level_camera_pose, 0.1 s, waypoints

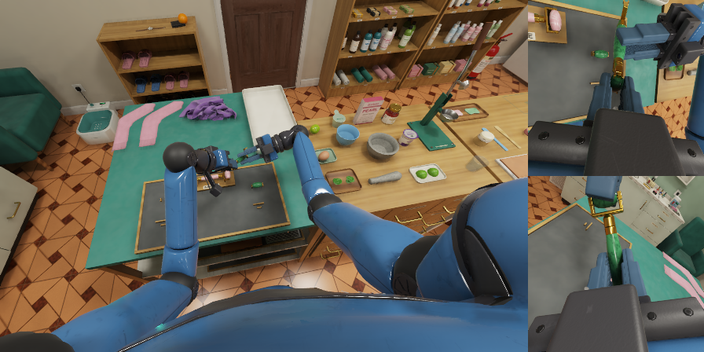R -80 617 486, -92 20 -32, -37 -68 63, 17. L -109 573 422, 39 79 48, 89 -45 1, 15. Base. Camera 839, 0 83 55, 100 0 0
R480654372408520468463432563017 L473643355539579548589455501015 B500500500

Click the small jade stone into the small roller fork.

R480654372407520468464433564000 L473643355539578549589454501000
